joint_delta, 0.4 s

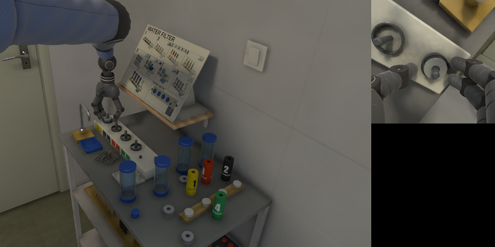R joints 79 -1 -114 43 -64 10 48, 946 46 75, 0 3 -100, 0 100 3, 48, tips 0 -36 177, 15 35 178, -15 34 178. Torso joints 918. Base. Camera -124 -708 814, 81 28 -51, 37 -92 8

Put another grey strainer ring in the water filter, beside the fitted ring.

R538539504589491493526503t500499500i500501500m500500500 T499 B500500500
